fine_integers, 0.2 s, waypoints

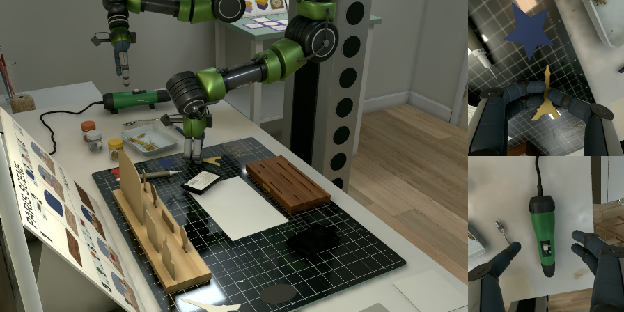R 432 -269 112, 0 0 -100, -18 -98 0, 80, tips 0 -49 146, 12 48 146, -12 48 146. L 378 158 11, -4 -8 -100, -58 -81 8, 2, tips 0 10 130, 12 -9 131, -12 -9 131. Base. Camera 817 1213 634, -40 -78 -47, -89 46 0
43241,-26865,11178,31260,-2842,3,7984,0,-4889,14560,1152,4812,14636,-1151,4798,14636,37783,15826,1113,29076,-9419,-180,157,0,974,13037,1151,-870,13057,-1151,-915,13132,0,0,0

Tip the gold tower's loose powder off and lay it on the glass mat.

43248,-26884,11164,31266,-2842,-3,8000,0,-4827,14577,1152,4747,14708,-1151,4734,14708,37826,15807,835,29065,-9421,-155,0,0,774,12736,1152,-870,12957,-1151,-815,12932,-4,5,-2
